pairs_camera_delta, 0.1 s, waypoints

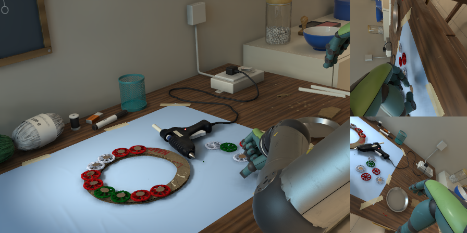R 406 -114 1135, 6 92 40, -62 -28 73, 96, tips 15 -12 123, 21 106 124, 4 106 125, -13 107 122, -28 104 102. L 158 122 1115, -58 57 58, -43 39 -81, 4, tips 17 -32 107, 18 -59 108, 7 -43 71, -10 -41 63, -21 -40 57. Camera 580, -6 -92 -40

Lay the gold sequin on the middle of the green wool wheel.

R: position x=+0 y=+0 z=+0 | L: position x=-1 y=-1 z=+1 rotation rx=+0.1 ry=+0.1 rz=-0.5 grip=-3 thumb thumb_x=+0 thumb_y=-1 thumb_z=-1 index index_x=+0 index_y=+3 index_z=-1 middle middle_x=+0 middle_y=+0 middle_z=+1 ring ring_x=+0 ring_y=+1 ring_z=+0 little little_x=+0 little_y=+0 little_z=+0
